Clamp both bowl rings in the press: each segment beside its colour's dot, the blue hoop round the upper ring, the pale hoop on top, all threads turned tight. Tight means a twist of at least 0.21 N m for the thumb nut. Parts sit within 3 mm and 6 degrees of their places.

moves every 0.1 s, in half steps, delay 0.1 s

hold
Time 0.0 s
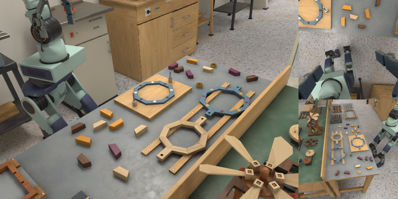C534 R413574482501600500459501409138e360507552

E500504
E500511
E500515
E500512
hold
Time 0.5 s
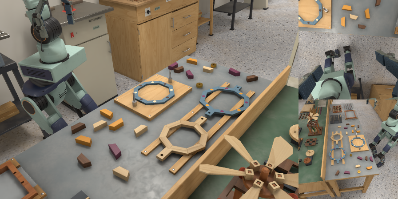C534 R413574482501600500459501409138e360507552

hold
hold
hold
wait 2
R511512488500502500460
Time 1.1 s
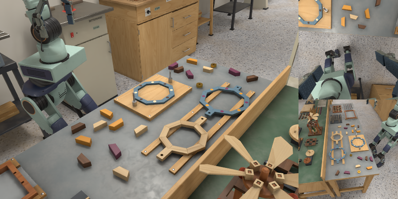C534 R413574482501600500459501409138e360507552

R521528474500510500460
R533558459500532500460
R537584454500558500460
R539596453498576501460
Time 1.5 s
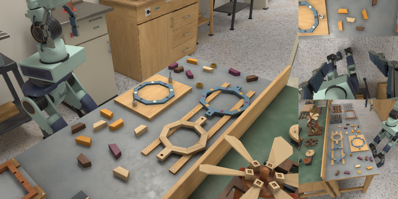C534 R418582476501600501445501417105e368506549

R540600455497590499460
R536596457497594499460
R533592459497596499469
R533588459497596499500
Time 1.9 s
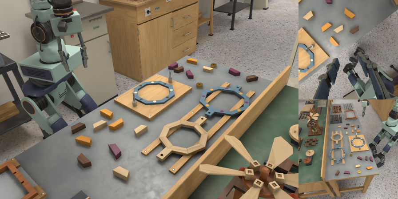C534 R427603466500600501405500468047e386507541

R533588459497596499500
R536592457497598499500
R538596456497596499500
R538598456497588499500e594556458
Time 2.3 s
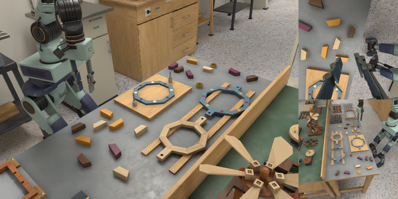C534 R434623457499600501408499539038e404514532

R535594458497574499500e585560461
R529576467496552498500e560550468
R518554476496530498500
R508528490499514498500
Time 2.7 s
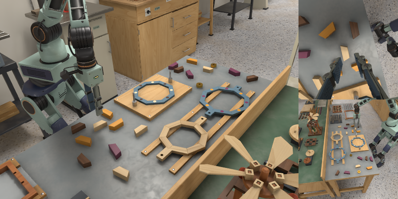C534 R441641449499600500436499577038e422526523

hold
hold
hold
hold
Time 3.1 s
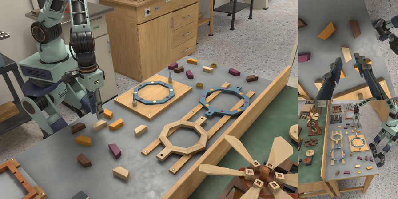C534 R442644448500600500439500579038e424529521

hold
R501514497
R498530494
R498542494
R499544496
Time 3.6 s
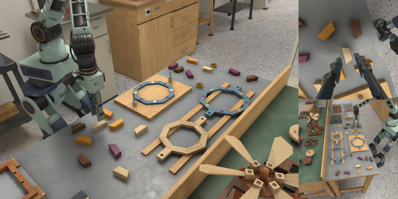C534 R442647448500600500439500579038e425530520

R499536498
R500526500
R501514502
hold
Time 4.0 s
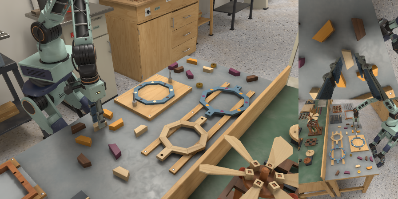C534 R442654447500600500439500579038e428533517

hold
R500498500499502498474
hold
R500500500500500500500
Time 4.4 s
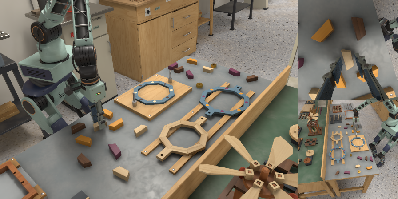C534 R442655447500600500439500580036e428533517

hold
hold
hold
hold
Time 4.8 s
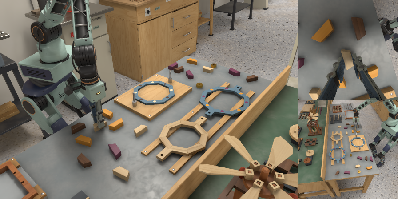C534 R442655447500600500439500580023e428533517

hold
R502472503500498500500
R509442511500490500500
R528420532500468500500
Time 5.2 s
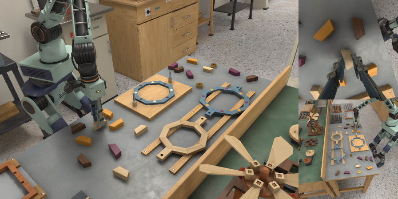C534 R442651447501600500438500579023e427532517

R548416555501442502500
R565430574501422502500
R575448585501410502500
R577470588501404502500
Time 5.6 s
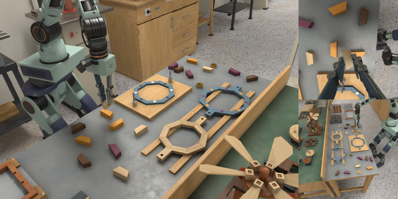C534 R453635460500600499409500542023e420523528

R577480588503400501500
R576486587503398501500
R573488586502398499500
R573490586502400499500
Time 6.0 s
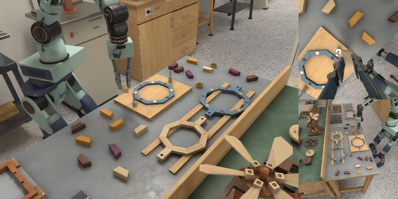C534 R469630479499600499405499469023e417519535

R575492589503398501500
R578500590503400501500
R579512592502404499500
R573534586502412499500e539522515
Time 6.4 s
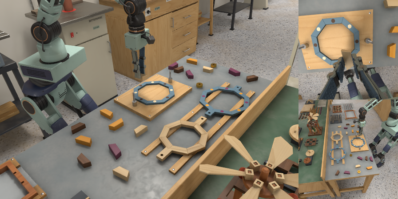C534 R486629499500600500453500412023e418519538

R564554575502424499500e545530511
R541564547500448500500
R518556520500470500500
R505532504501486497500
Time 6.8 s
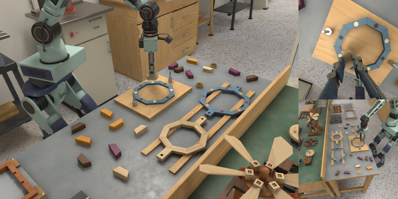C534 R497641513499600499500499400023e427525540

hold
hold
hold
R498506501502502499500
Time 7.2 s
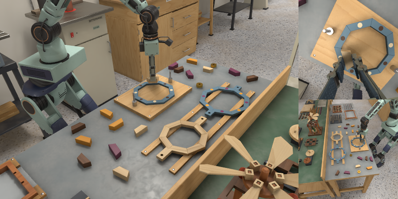C534 R497643513500600500504500400023e429526540

R496512501503504498500
R496522501
R498526501
R501522504
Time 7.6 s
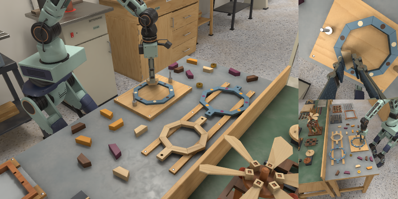C534 R497647513501600501502501400023e429527539

R500512507
R499508506
R499506503
R501506502
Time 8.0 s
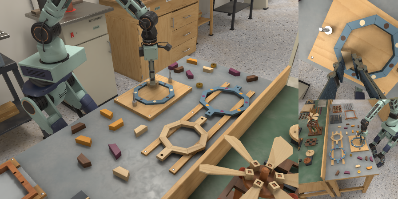C534 R497649514501600501502501400023e430528539

hold
hold
hold
E500509
E500532
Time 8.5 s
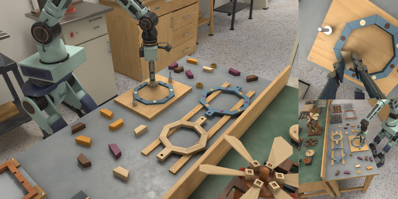C534 R497650514501600501502501400023e431528539

E500562
E500583
E500585
E500565
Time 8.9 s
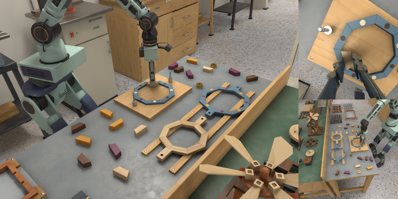C534 R497650514501600501502501400023e431528539

hold
hold
hold
hold
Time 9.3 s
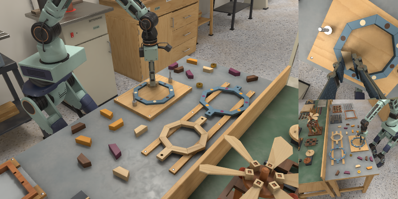C534 R497650514501600501502501400023e431528539

hold
hold
R499500503502500499511
hold
R499500503500500500500
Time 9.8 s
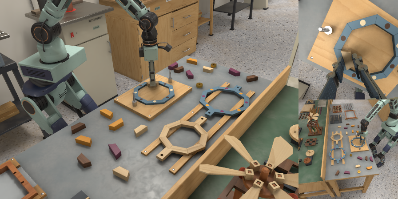C534 R497650514501600501502501400029e431528539

hold
hold
R502482499
R505454504500500500504
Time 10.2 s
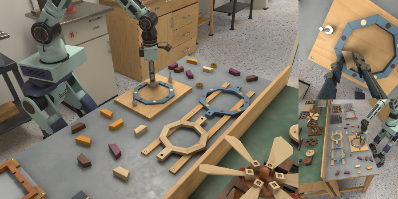C534 R497650514501600501502501400034e431528539

R523434523500492500500
R546426549500480500500
R567444573498472501500
R579474587499466503500
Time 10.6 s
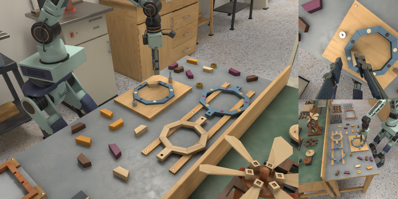C534 R504636521502600501512501401038e428525542

R585502593499462503500
R586518592500462500500
R582526592499464498500
R581532591499466498500
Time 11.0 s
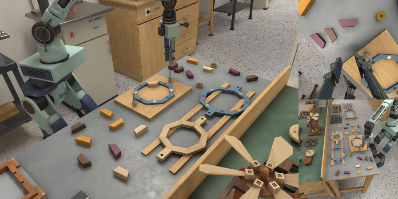C534 R522636541500600500539500408038e438534547

R567536573500474500500
R545536550500486500500
R525526527501494497500
R509512511
